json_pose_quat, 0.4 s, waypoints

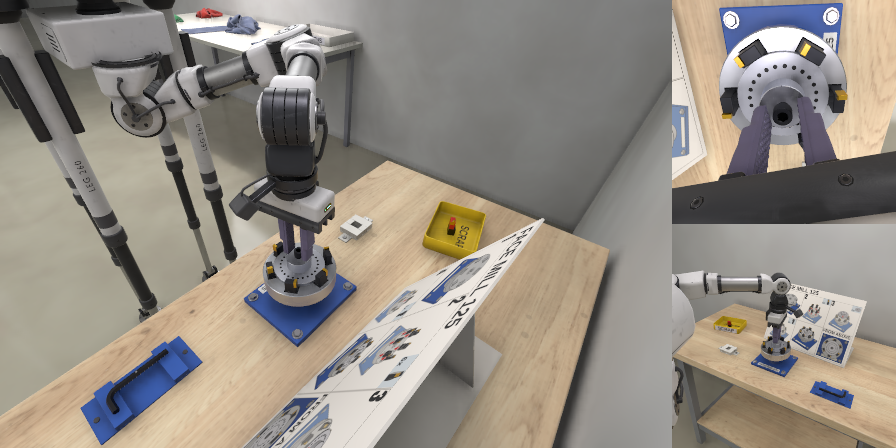R 747 4 944, 0 0 -100, -97 -25 0, 25. Base. Camera 1058 -244 1329, -52 57 -64, 72 69 2
{"arm": {"position": [0.747, 0.004, 0.944], "rotation": [0.001, -0.791, 0.612, 0.000], "gripper": 0.025}, "base": [0.000, 0.000, 0.000]}

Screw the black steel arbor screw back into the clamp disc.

{"arm": {"rotation": [0.000, -0.982, 0.188, 0.001]}}
